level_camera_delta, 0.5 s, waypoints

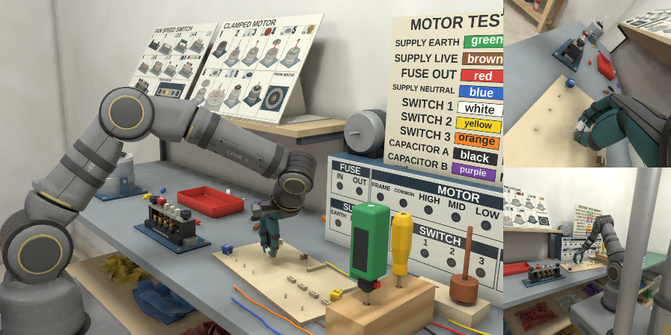R 40 400 945, 1 100 0, -30 0 95, 12, tips 13 27 104, 20 52 106, 6 52 105. Base. Camera 442, 0 23 97, 100 0 0

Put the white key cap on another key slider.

R378439594500567500488t502514495i499494498m500493497 B500500500
